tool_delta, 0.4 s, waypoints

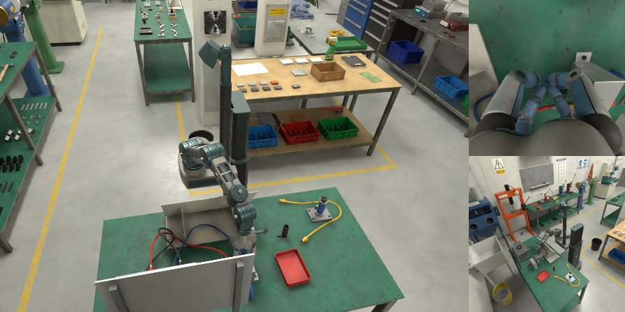R 78 1214 744, 1 100 -6, -54 -4 -84, 13, tips 0 -16 156, 17 0 157, 0 16 157, -14 0 155. Base. Camera 1271, 2 66 75, 100 -4 0

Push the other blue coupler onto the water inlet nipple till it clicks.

R510511501499501500487t500514492i476500486m500477486r520500488 B500500500
